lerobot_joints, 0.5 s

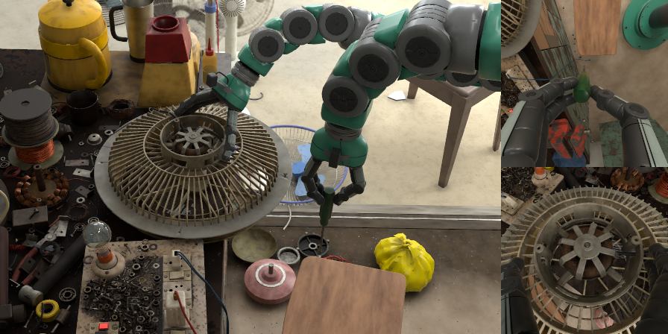R joints 12 31 -14 -5 27 25 49, 935 80 139, 38 58 -72, 83 -55 0, 126, tips 0 -88 137, 12 88 138, -12 87 139. L joints -7 7 12 19 -23 26 3, 600 290 272, 3 1 -100, -100 -3 -3, 11, tips 0 14 145, 12 -16 146, -12 -14 146. Camera 435 1195 1163, 24 -70 -67, -94 -35 3
{"right_j1.pos": 12.5, "right_j2.pos": 31.2, "right_j3.pos": -14.1, "right_j4.pos": -5.1, "right_j5.pos": 26.7, "right_j6.pos": 24.5, "right_j7.pos": 49.1, "right_grip.pos": 100, "right_thumb_x.pos": 0.0, "right_thumb_y.pos": -88.1, "right_thumb_z.pos": 137.5, "right_index_x.pos": 11.5, "right_index_y.pos": 87.7, "right_index_z.pos": 138.0, "right_middle_x.pos": -11.5, "right_middle_y.pos": 87.4, "right_middle_z.pos": 138.6, "left_j1.pos": -7.3, "left_j2.pos": 7.2, "left_j3.pos": 12.2, "left_j4.pos": 19.1, "left_j5.pos": -23.3, "left_j6.pos": 26.4, "left_j7.pos": 3.1, "left_grip.pos": 9, "left_thumb_x.pos": 0.0, "left_thumb_y.pos": 14.0, "left_thumb_z.pos": 145.0, "left_index_x.pos": 11.5, "left_index_y.pos": -15.7, "left_index_z.pos": 146.2, "left_middle_x.pos": -11.5, "left_middle_y.pos": -13.5, "left_middle_z.pos": 145.9}

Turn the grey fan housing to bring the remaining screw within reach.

{"right_j1.pos": 12.5, "right_j2.pos": 29.9, "right_j3.pos": -13.5, "right_j4.pos": -5.2, "right_j5.pos": 28.5, "right_j6.pos": 25.7, "right_j7.pos": 50.4, "right_grip.pos": 100, "right_thumb_x.pos": 0.0, "right_thumb_y.pos": -87.4, "right_thumb_z.pos": 137.4, "right_index_x.pos": 11.5, "right_index_y.pos": 86.7, "right_index_z.pos": 138.8, "right_middle_x.pos": -11.5, "right_middle_y.pos": 86.9, "right_middle_z.pos": 138.3, "left_j1.pos": -7.2, "left_j2.pos": 7.2, "left_j3.pos": 12.2, "left_j4.pos": 19.1, "left_j5.pos": -23.3, "left_j6.pos": 26.4, "left_j7.pos": 3.1, "left_grip.pos": 0, "left_thumb_x.pos": 0.0, "left_thumb_y.pos": -4.0, "left_thumb_z.pos": 137.0, "left_index_x.pos": 11.5, "left_index_y.pos": 0.9, "left_index_z.pos": 139.3, "left_middle_x.pos": -11.5, "left_middle_y.pos": -0.3, "left_middle_z.pos": 140.8}
